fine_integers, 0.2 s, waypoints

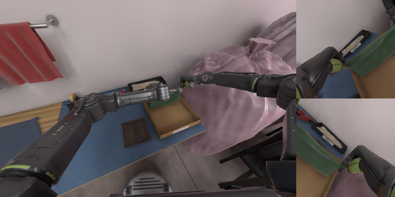R 660 -279 956, 24 9 -97, 85 46 25, 0, tips 8 43 123, 17 46 124, 6 45 62, -10 43 56, -22 42 51. L 576 -68 957, 24 9 -97, -96 -15 -25, 0, tips 8 -45 124, 17 -48 125, 6 -46 63, -10 -43 56, -22 -42 51. Base. Head -3 46. Camera 105 -7 1423, 69 -3 -72, -5 -100 0
65964,-27869,95642,15296,25366,3005,0,819,4256,12323,1745,4634,12394,609,4497,6234,-998,4319,5581,-2181,4166,5055,57645,-6809,95710,-22192,18821,-1907,0,776,-4533,12423,1748,-4766,12452,632,-4616,6280,-1044,-4270,5585,-2197,-4160,5051,0,0,0,-505,8044

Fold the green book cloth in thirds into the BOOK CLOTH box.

66232,-27770,95525,15297,25355,2991,0,1706,6211,11541,2018,3047,11585,609,4500,6226,-1010,4344,5571,-2141,4166,5051,57965,-6728,95686,-22195,18814,-1893,0,1667,-6801,11601,2132,-2734,11435,641,-4467,6279,-1067,-4295,5580,-2154,-4161,5037,-7,19,0,-515,8043
